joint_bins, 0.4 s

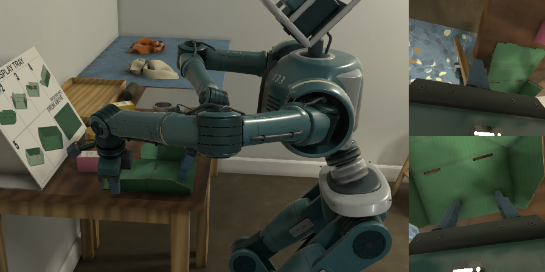R joints 94 4 -96 113 -108 90 -69, 357 59 17, 36 0 -93, -2 -100 0, 70. L joints 105 49 -112 89 -65 69 -147, 510 218 31, 1 -31 -95, -1 -95 31, 0. Torso joints 253. Base. Camera 253 1434 668, 3 -93 -37, -100 -5 3

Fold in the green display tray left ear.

128 128 128 129 127 128 129 162 128 107 131 135 123 123 157 0 128 128 128 128
